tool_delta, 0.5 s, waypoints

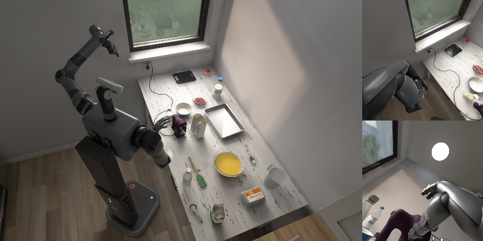R -35 1377 1073, 82 14 55, 12 -99 7, 92, tips 17 -8 123, 29 101 125, 6 100 125, -17 101 121. L -409 974 1353, 45 84 -31, 13 -41 -91, 0, tips 23 -43 81, 23 -47 124, 6 -44 75, -13 -41 67. Base. Camera 1552, 5 78 62, 100 -6 0

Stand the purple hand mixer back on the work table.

R500523449499500500499t500500500i500500500m500500500r500500500 L500500500t500499500i500499499m500500500r501500501 B500500500
